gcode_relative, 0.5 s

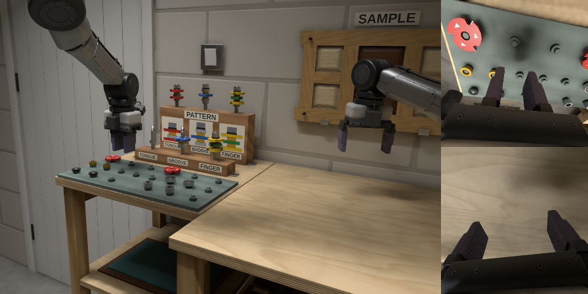R 250 -99 129, 0 0 -100, 0 -100 0, 94. L 341 538 76, 0 0 -100, -40 -92 0, 32. Base. Camera -631 189 325, 97 7 -24, 8 -100 3

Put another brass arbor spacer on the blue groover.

T2 G91 G1 X-13.8 Y42.3 Z-23.5
